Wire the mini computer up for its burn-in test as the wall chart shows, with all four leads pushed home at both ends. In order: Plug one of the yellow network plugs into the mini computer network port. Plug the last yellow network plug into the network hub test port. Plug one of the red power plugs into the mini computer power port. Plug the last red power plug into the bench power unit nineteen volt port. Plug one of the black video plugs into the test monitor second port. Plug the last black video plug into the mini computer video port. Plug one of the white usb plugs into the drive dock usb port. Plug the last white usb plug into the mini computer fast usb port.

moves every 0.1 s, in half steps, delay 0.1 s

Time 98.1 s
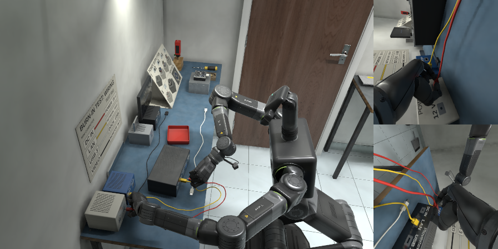C538 R512750468432571518475501403002t518534606i519557608m507546563r490543555l478542551e549696560 L446767442430571511484500401002t519466607i519444608m507454562r490457555l478458550e544718384

L497496493
Lt501486493i503513492r500500501
L497496498t501484491i503515490
L497496501t502482490i504517489e494510505
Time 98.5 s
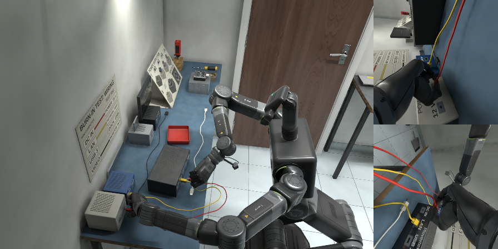C538 R512750468432571518475500403002t518534606i519557608m507546563r490543555l478542551e549696560 L446767441431571512483500401002t518466607i518443608m507454562r490457555l478458550e544719385

L496496502t502480488i504519487
L496496502t503478487i505520485
Lt503477486i505521484
L497496501
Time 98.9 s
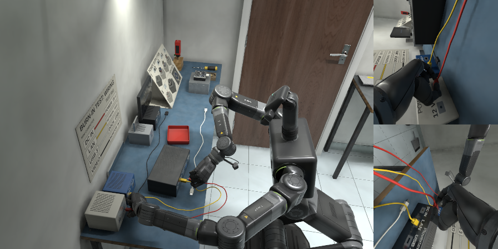C538 R512750468432571518475501403002t518534606i519557608m507546563r490543555l478542551e549696560 L445767441431571512483500401002t518466606i519443609m507454562r490457556l478458550e543720385

hold
hold
L496496499
L493496500
L490496500
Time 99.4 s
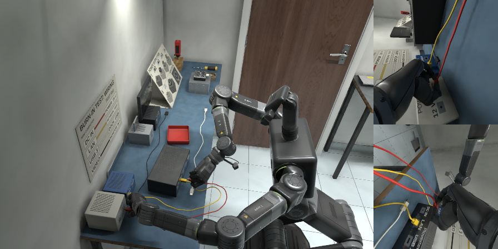C538 R512750468432571518475501403002t518534606i519557608m507546563r490543555l478542551e549696560 L445767441431571512483500401002t518466607i518443609m507454562r490457556l478458550e543720385

L488498499
L486498500
L484498499
L484498499
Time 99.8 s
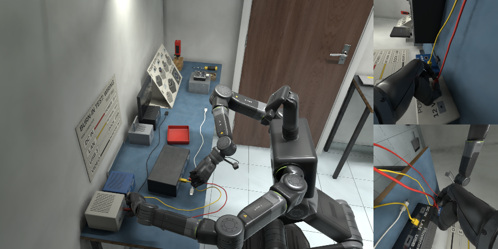C538 R513750468432571518475500403002t518534606i519557608m507546563r490543555l478542551e549696560 L444767441431571512483500401002t518466607i519443609m507454562r490457556l478458550e542720386

L487498498
L487498498500498500500
hold
hold
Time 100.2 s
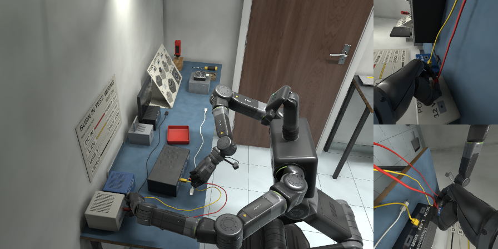C538 R513750468432571518475500403002t518534606i519557608m507546563r490543555l478542551e549696560 L443767441431571512483500401002t518466606i519443608m507454562r490457556l478458550e542721387

L498498496
L506498495
L506498495
hold
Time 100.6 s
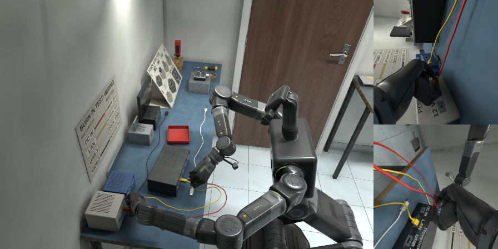C538 R512750469432571518474501403002t518534606i519557608m507546563r490543555l478542551e549696560 L444767441431571512484500401002t518465607i518443609m507454562r490457556l478458550e542720387

hold
L504498498
hold
hold
L501498498t501488493i502512493
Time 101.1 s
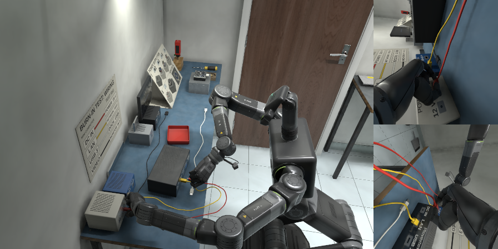C538 R512750468432571518475500403002t518534606i519557608m507546563r490543555l478542551e549696560 L444767441431571512484500401002t518465607i518443609m507454562r490457556l478458550e543720386

L498498499t501500500i500501500
L497498498t500501500i500499500
Lt500502500i500498500
L501498498t500503500
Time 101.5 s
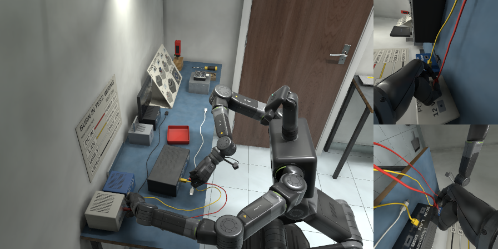C538 R513750468432571518475501403002t518534606i519557608m507546563r490543555l478542551e549696560 L443767441431571512484500401003t518466607i518441609m507454562r490457556l478458550e542721386

Lt500503500i500498500
L507496500t500504500i499494499m500501504r500502503l500500502
L510496500t500502499i499494498m500501506r500501503l501502505
L517496500t500501500i500497499m500500506r500502506l501503506
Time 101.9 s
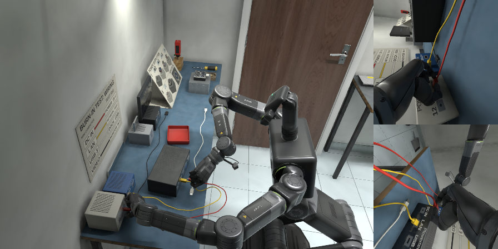C538 R512750468432571518475501403002t518534606i519557608m507546563r490543555l478542551e549696560 L444767441431571511484500401009t518470607i518437609m507455565r490458558l478458551e543720386

L522494500m500500506r500501504l500501503
L520476499i500501500m500501505l500500502
L519456504499502497500i500501500m500501504r500500502l500500502
L527438521498502492500e503458499
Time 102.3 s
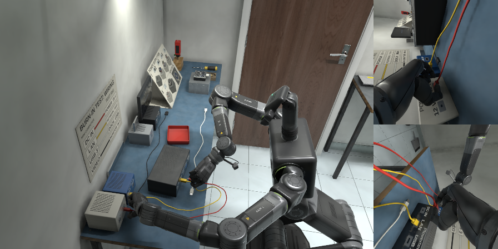C538 R512750468432571518475501403002t518534606i519557608m507546563r490543555l478542551e549696560 L447764440431571511484500401010t518470607i518435608m507456572r490459562l478460556e545720383

L539432541496504485500r500500502l500500502
L550440568495504479500r500500502
Rt500511494i502491495 L557458587494506477500m500500501
L560474597494506474500r500501502l501501501e481456538
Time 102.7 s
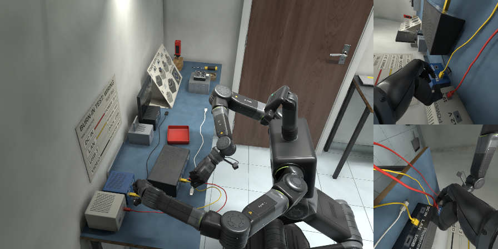C538 R512750468432571518475501403002t518534606i519557608m507546563r490543555l478542551e549696560 L455753449439579511481499402009t518470607i518436608m507456574r490459565l478460559e545710384

R502500501 L560476597494506474500
R500510500 L560474597494506474500
R497526501 L558480596495506475500
R493544500 L551490585497506476500e478476550
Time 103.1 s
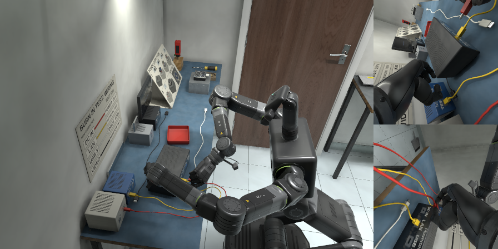C538 R512751468432571518474501403002t517534606i519557608m507546563r490543555l478542551e549697560 L467749468454588510477499403009t518470607i518436608m507456574r490460566l479461560e541702392

R490558500 L542506570496504478500
R484560501499498502500 L525526539496502485500
R481550504 L510538517
R477534506e498522503 L503534502501502498500
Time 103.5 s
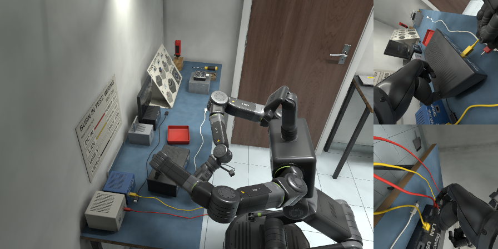C538 R509763468431571518475500403002t517534606i519557608m507546563r490543555l478542551e546705559 L474752480466594508475499403009t518470607i518436608m507456574r490460566l479461560e537699400

R476516507 L503518499
R478502507 L503510499
R485502507 L503512499498500499500
hold
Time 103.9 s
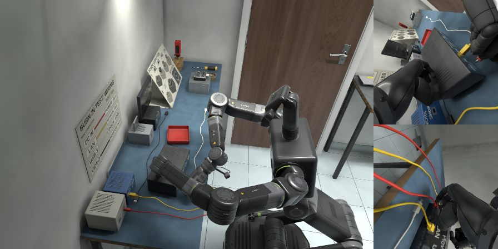C538 R504766469431570518475500403002t517534606i519557608m507546563r490543555l478542551e546708560 L474755480466594509474500403009t517470606i518436607m507456574r490460566l479461560e537701400

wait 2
Li500500502
hold
R501498503
R498498503498500499500
hold
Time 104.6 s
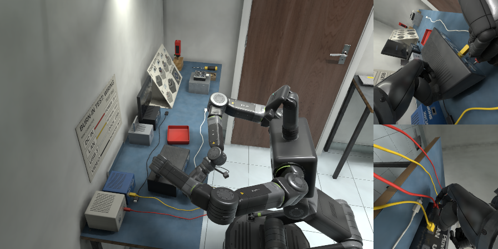C538 R504766470431570518475500403002t517534606i519557608m507546563r490543555l478542551e546708560 L474755480467594509474500403009t517470606i518436607m507456574r490460566l479461560e537702401

R497498501
R498498499
R498498496t503510495 Li499499503
R498498496
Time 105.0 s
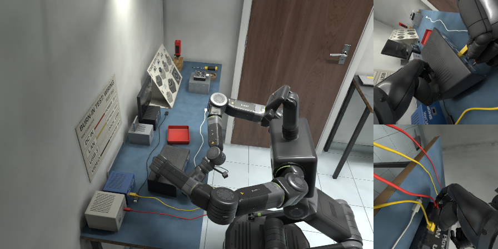C538 R503767470432571517475500403002t517534606i519557608m507546563r490543555l478542551e546708560 L474755480467594509474500403009t517470606i518437607m507456574r490460566l479461560e537702401

R497498498
hold
R501498503 Li499498503
R501500506
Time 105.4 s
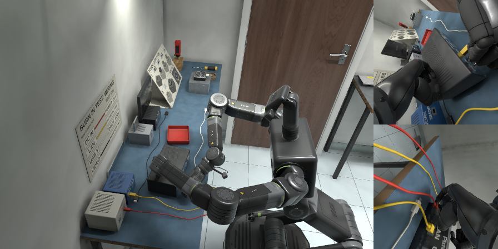C538 R502767469432571517475500403002t519534606i519557608m507546563r490543555l478542551e546709559 L474755480467594509474501403009t517470606i518437608m507456574r490460566l479461560e537702401

R500500507 Li499497503
R500498507 Li499497502
R500496507
R498496506t501512493i501489494 Li499497502
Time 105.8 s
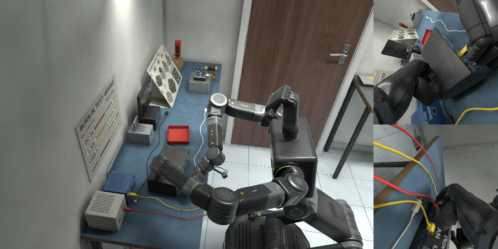C538 R502767470432571517475499403002t518534606i519557608m507546563r490543555l478542551e546709560 L474755480467594509474501403008t518470606i518437608m507456574r490460566l479461560e537702401

R497498505t502515491i502487492
R493498503t502517490i503485491 Li499497503
R493498503t503519489i504483489
Rt502520487i504481487
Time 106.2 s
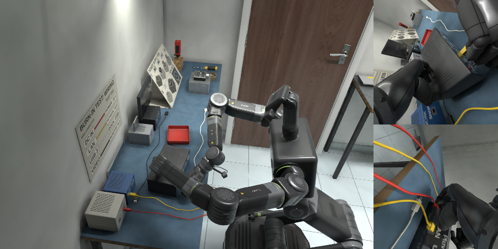C538 R502767470432571517476500403002t518534606i519557608m507546563r490543555l478542551e546709560 L474755480467594509474501403008t518470606i518436607m507456574r490460566l479461560e537702401

Rt502521486i504481486 Lt500501501
hold
hold
R494498505
R490498508 Lt500502501
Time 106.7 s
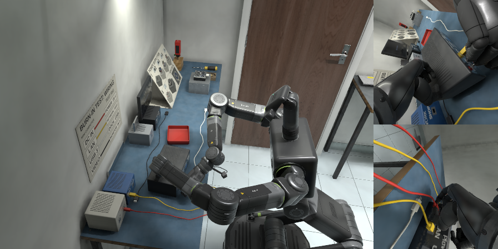C538 R502767470432571517476500403001t518535606i519557608m507546563r490543555l478542551e546709560 L474755480467594509474501403008t518470606i518436608m507456574r490460566l479461560e537702401

R487498508
R487498508
R486500510
R483500510 Li499497503
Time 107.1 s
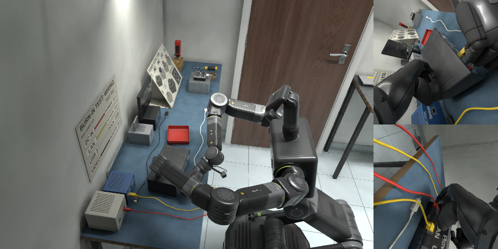C538 R501767470432571516476499403001t519535606i519557608m507546563r490543555l478542551e546709561 L474755480467594509474501403009t517470607i518436608m507456574r490460566l479461560e537702401

R482500512
R481500514
R482500512
hold
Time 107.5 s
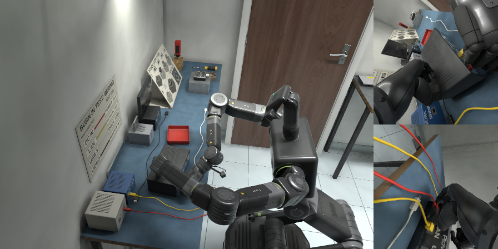C538 R500767470432571516476499403001t520535606i519557608m507546563r490543555l478542551e546709561 L475755480467594509474501403010t517471607i518436608m507456574r490460566l479461560e536702401

Lt501500500
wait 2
R497500508
R505500506
R508500506
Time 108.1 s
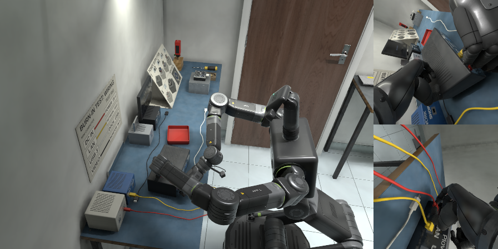C538 R500767470432571517476500403001t520535606i519557608m507546563r490543555l478542551e546709561 L474755480467594509474501403009t518470607i518436608m507456574r490460566l479461560e536702401

hold
Li499496503
Lt499500500
hold
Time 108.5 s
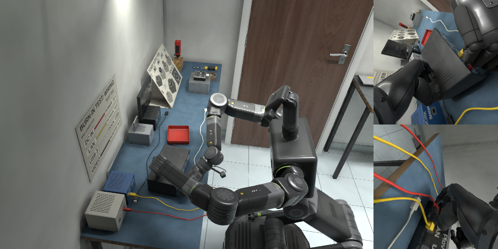C538 R500767470432571517475500403001t518535606i518558608m507546563r490543555l478542551e546709561 L474755480467594509474501403009t518470606i518436608m507456574r490460566l479461560e536702401

R502498504t500511494i502489493
R499498504t501500500i500499500 Li499496503
R498498503t500499500i500501500
Rt500498500i500502500
